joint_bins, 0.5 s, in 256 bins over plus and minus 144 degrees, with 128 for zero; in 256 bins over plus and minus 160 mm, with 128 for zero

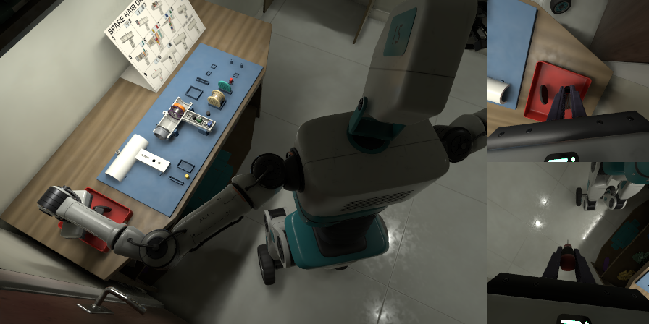R joints 127 75 -92 115 -66 115 -123, 331 -359 290, 0 0 -100, 20 98 0, 29. L joints 97 119 -94 67 -94 91 -152, 89 771 78, 0 0 -100, -99 17 0, 13. Torso joints 328. Base. Camera -255 363 1091, 43 -8 -90, -19 -98 0

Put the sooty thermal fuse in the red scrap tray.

128 128 128 128 128 128 128 0 131 128 123 127 128 125 128 0 128 128 128 128
